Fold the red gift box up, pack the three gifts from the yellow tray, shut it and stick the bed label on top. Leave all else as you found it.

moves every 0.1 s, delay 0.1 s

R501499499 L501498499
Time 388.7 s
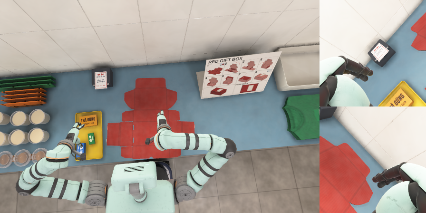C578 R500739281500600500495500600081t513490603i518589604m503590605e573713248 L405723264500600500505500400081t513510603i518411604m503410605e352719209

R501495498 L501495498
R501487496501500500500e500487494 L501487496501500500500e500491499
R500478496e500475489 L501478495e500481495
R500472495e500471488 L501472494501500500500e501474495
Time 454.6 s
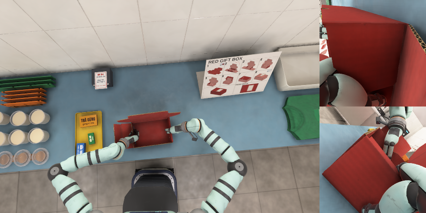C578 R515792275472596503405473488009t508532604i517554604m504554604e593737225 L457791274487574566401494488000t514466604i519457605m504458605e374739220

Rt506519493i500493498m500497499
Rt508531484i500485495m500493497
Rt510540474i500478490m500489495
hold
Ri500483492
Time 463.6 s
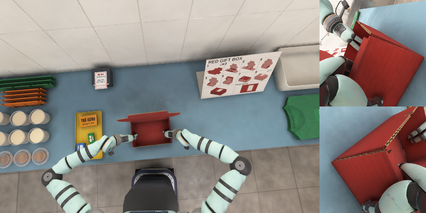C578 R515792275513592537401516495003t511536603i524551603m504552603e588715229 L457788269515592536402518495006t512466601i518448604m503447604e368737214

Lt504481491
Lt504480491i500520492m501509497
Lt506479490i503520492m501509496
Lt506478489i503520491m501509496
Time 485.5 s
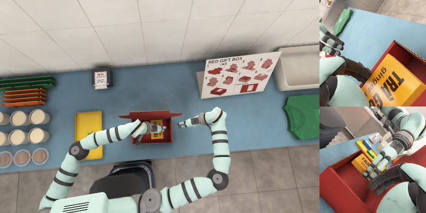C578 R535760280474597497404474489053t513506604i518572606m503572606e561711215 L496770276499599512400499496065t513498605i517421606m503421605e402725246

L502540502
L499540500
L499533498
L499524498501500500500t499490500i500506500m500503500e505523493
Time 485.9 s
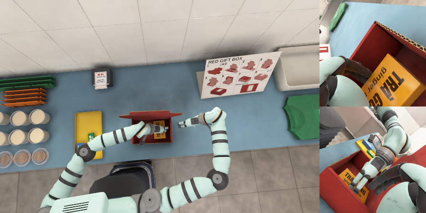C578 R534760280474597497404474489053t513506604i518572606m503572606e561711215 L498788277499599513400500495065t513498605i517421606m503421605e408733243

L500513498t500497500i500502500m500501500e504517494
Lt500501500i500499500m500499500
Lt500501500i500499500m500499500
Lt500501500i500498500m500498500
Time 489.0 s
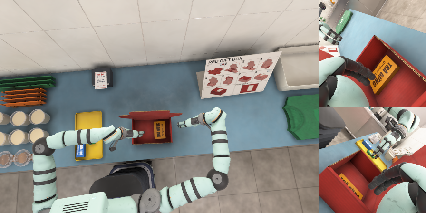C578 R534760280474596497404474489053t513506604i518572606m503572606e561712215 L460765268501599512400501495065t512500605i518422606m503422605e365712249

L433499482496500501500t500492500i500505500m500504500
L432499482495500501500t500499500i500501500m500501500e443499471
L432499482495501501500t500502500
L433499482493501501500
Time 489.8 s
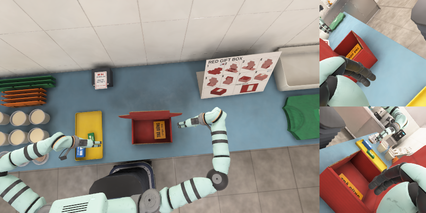C578 R534760280474596497404474489053t513506604i518572606m503572606e561711215 L401765253501600496400501496063t512499605i518423606m503423605e315712219

L451520487492501501500
L462532490494501501500
L473539493496500501500
L485526496
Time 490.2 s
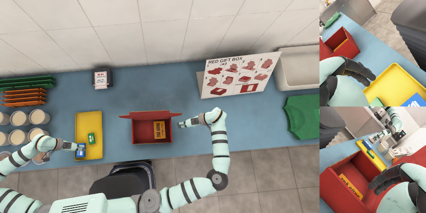C578 R534760280474597497404474489053t513506604i518572606m503572606e561711215 L379774247502599485400501496063t512499605i518423606m503423605e306715204

L495507498
hold
hold
L500499499
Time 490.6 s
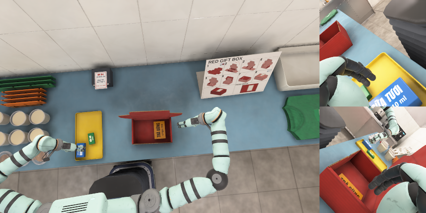C578 R534760280474597497404474489053t513506604i518572606m503572606e561711215 L376780246501599483400500496063t512499605i518423606m503423605e305717203

hold
L500500500
hold
hold
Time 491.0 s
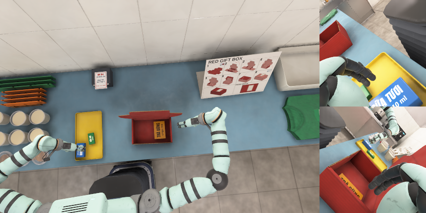C578 R534760280474597497404474489053t513506604i518572606m503572606e561711215 L376781246501599483400500496063t512499605i518423606m503423605e305717203

L500499499
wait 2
L501510498
L501521497
L500523498
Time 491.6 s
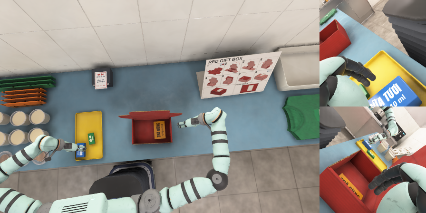C578 R534760280474597497404474489053t513506604i518572606m503572606e561711215 L376784246500599483400500496063t512499605i518423606m503423605e306718204

L500519498e502507506
L500510499
L500502499500500500500
hold
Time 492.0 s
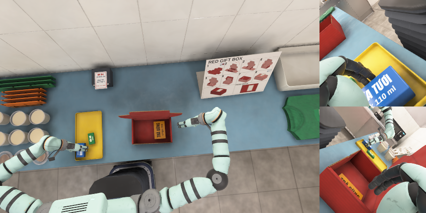C578 R534760280474597497404474489053t513506604i518572606m503572606e561711215 L376791246501599483400500496064t513499605i518423606m503423605e306721206

Lt500498500i500501500m500503500
Lt500496500i500504500m500505500
Lm500505500
Lt500496500i500504500m500505500
Lt500496500i500504500m500505500
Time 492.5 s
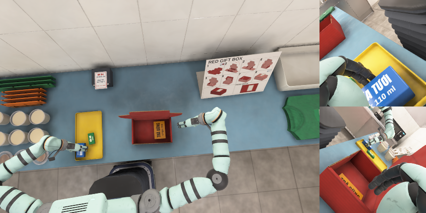C578 R534760280474597497404474489053t513506604i518572606m503572606e560711215 L376791246500599483400500496059t513498605i518426606m503427605e306721206

Lt500496500i500504500m500505500
Lt500496500i500504500m500505500
Lt500495500i500504500m500499500
Lt499500500i500504500
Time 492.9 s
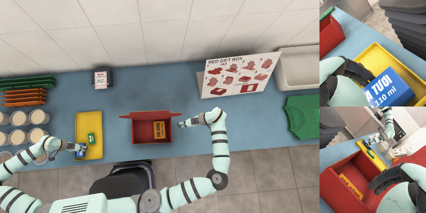C578 R534760280474597497404474489053t513506604i518572606m503572606e560711215 L376791246500599483400500496052t513496605i517430606m503432605e306721206

Lt500501500i500505500
Lt500499500i500501500m500501500
Lt500494500i500502500m500503500
Lt500488500i500504499m500505500
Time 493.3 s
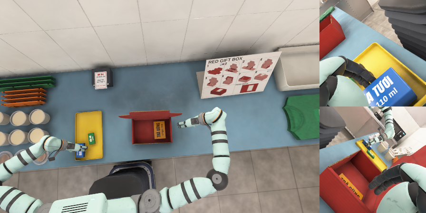C578 R534760280474597497404474489053t513506604i518572606m503572606e561711215 L376791246500599483400500496051t513496605i517434606m503431605e306721206

Lt500484499i500508498m500505499
Li500507499
Lt501485498i500509498m500505499
L500495499
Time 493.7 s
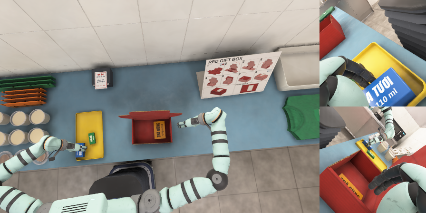C578 R534760280474597497404474489053t513506604i518572606m503572606e560711215 L376791246500599483400500496043t513491605i518436605m503435605e306721206

L500477499i500510498m500505499
L500461499i500510499
L499470499
L499489499
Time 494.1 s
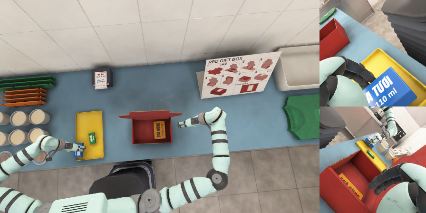C578 R534760280474597497404474489053t513506604i518572606m503572606e561711215 L376783246500599483400500496042t513491604i518436605m503435605e306717204

hold
hold
L508474501501500500500
L518453504503500500500
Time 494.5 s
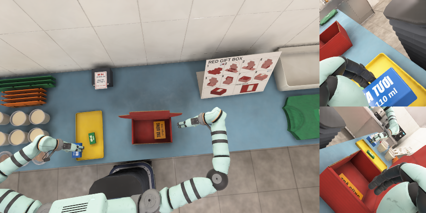C578 R534760280474597497404474489053t513506604i518572606m503572606e561711215 L376780246501599483400500496042t513491604i518436605m503435605e306717203

L535463508505500500500
L550483513506500500500
L558494517506500500500e527502547
L561498518506500499500e535500549
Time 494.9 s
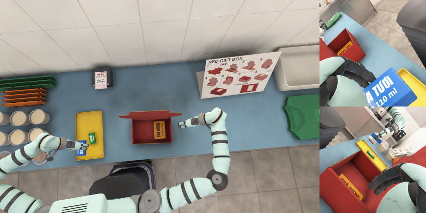C578 R534760279474597497404474489053t513506604i518572606m503572606e561711215 L391766250500599490400499496042t513491604i518436605m503435605e311713212

L563498517506500499500
L563498516507500499500
L563499516506500499500
L562499517504499499500
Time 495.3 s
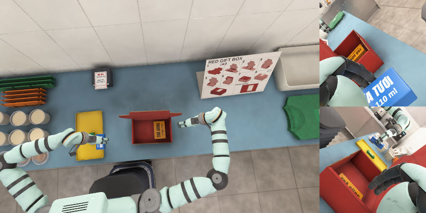C578 R534760280474597497404474489053t513506604i518572606m503572606e561711215 L419766259500600498400499497042t513491604i518436605m503435605e329713233

L562498518503499499500
L562498518503500499500
L562499518503500499500
L562500517503500499500
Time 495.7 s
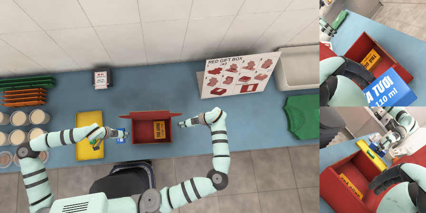C578 R534760280474597497404474489053t513506604i518572606m503572606e561711215 L447766267499600501400499496042t513491604i518436605m503435605e354713247

L557503516503500499500
L549509514503499499500
L530522508503499499500
L512534503
